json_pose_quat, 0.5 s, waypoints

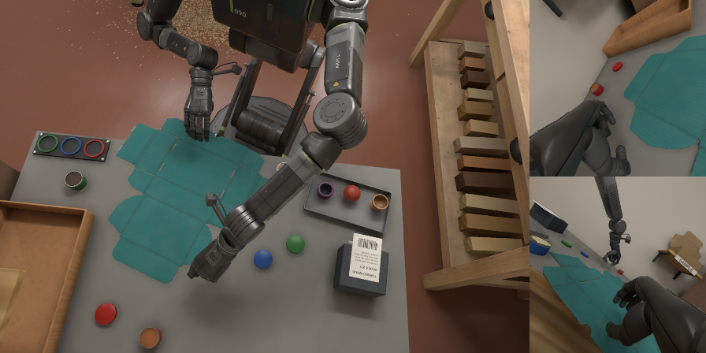R 360 -14 47, 48 22 -85, 77 36 53, 34, tips 15 22 124, 21 71 125, 4 72 125, -12 72 122, -27 74 109. L 688 187 38, 0 0 -100, -92 39 0, 25, tips 16 -19 106, 16 -74 108, 6 -44 75, -10 -40 66, -21 -39 60. Base. Camera 776 341 1009, -36 -13 -92, -44 89 4
{"right": {"position": [0.360, -0.014, 0.047], "rotation": [0.148, 0.518, 0.811, 0.231], "gripper": 0.034, "thumb": [0.015, 0.022, 0.124], "index": [0.021, 0.071, 0.125], "middle": [0.004, 0.072, 0.125], "ring": [-0.012, 0.072, 0.122], "little": [-0.027, 0.074, 0.109]}, "left": {"position": [0.688, 0.187, 0.038], "rotation": [0.001, -0.551, 0.834, 0.000], "gripper": 0.025, "thumb": [0.016, -0.019, 0.106], "index": [0.016, -0.074, 0.108], "middle": [0.006, -0.044, 0.075], "ring": [-0.010, -0.040, 0.066], "little": [-0.021, -0.039, 0.060]}, "base": [0.000, 0.000, 0.000]}

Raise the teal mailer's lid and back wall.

{"right": {"position": [0.363, -0.029, 0.025], "rotation": [0.145, 0.513, 0.814, 0.231], "little": [-0.027, 0.073, 0.109]}, "left": {"position": [0.686, 0.193, 0.013], "rotation": [0.000, -0.556, 0.831, 0.000], "index": [0.016, -0.074, 0.107], "middle": [0.007, -0.044, 0.074]}}
